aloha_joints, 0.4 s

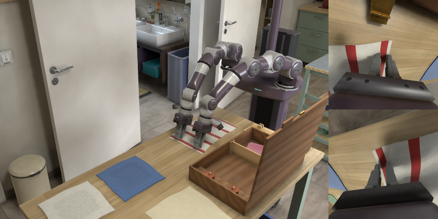R joints -13 71 4 51 -7 37 -71, 667 -60 20, 31 0 -95, -95 1 -31, 18. L joints -14 66 11 50 -7 35 -72, 661 62 19, 31 0 -95, 95 -1 31, 18. Torso joints 763. Base. Camera 1729 918 953, -61 -63 -47, -72 70 0
[-0.236, 1.159, 0.196, 0.868, -0.127, 0.613, -1.255, 0.19, -0.236, 1.240, 0.064, 0.897, -0.124, 0.639, -1.233, 0.19, 0.763, 0.000, 0.000, 0.000]

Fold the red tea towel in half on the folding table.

[-0.236, 1.157, 0.205, 0.866, -0.147, 0.562, -1.235, 0.19, -0.234, 1.252, 0.065, 0.881, -0.158, 0.599, -1.208, 0.19, 0.763, 0.000, 0.000, 0.000]
